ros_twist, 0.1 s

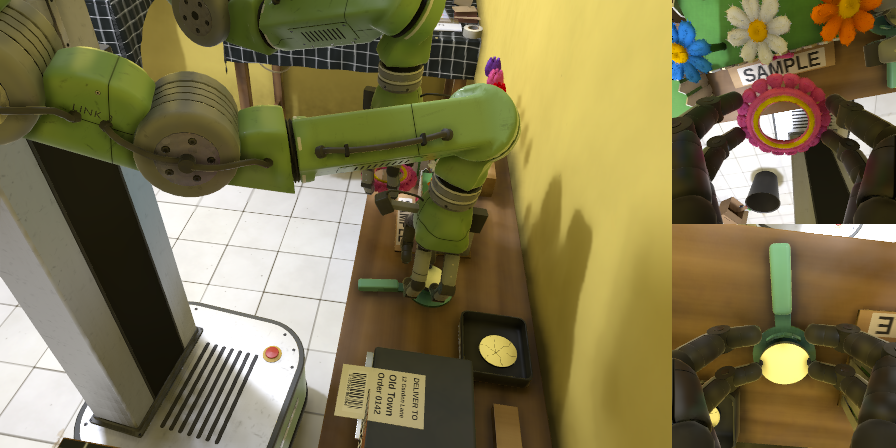R 468 -10 786, -15 -4 -99, -23 97 0, 32, tips 18 -24 130, 18 24 129, -18 29 131, -18 -28 130. L 395 129 858, 0 0 -100, -12 -99 0, 71, tips 18 43 147, 18 -43 146, -18 -45 147, -18 45 147. Base. Camera 479 -494 1313, -20 71 -67, 96 27 0

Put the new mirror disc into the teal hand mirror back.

right_twist: {linear: {x: -0.003, y: -0.005, z: -0.018}, angular: {x: 0.02, y: -0.08, z: 0.04}}
right_gripper: {position: 0.032}
right_thumb: {thumb_x: 0.000, thumb_y: 0.000, thumb_z: 0.000}
right_index: {index_x: 0.000, index_y: 0.000, index_z: 0.000}
right_middle: {middle_x: 0.000, middle_y: 0.000, middle_z: 0.000}
right_ring: {ring_x: 0.000, ring_y: 0.000, ring_z: 0.000}
left_twist: {linear: {x: 0.000, y: 0.000, z: 0.000}, angular: {x: 0.00, y: 0.00, z: 0.00}}
left_gripper: {position: 0.056}
left_thumb: {thumb_x: 0.000, thumb_y: 0.000, thumb_z: 0.000}
left_index: {index_x: 0.000, index_y: 0.000, index_z: 0.000}
left_middle: {middle_x: 0.000, middle_y: 0.000, middle_z: 0.000}
left_ring: {ring_x: 0.000, ring_y: 0.000, ring_z: 0.000}
cmd_vel: {linear: {x: 0.000, y: 0.000}, angular: {z: 0.00}}
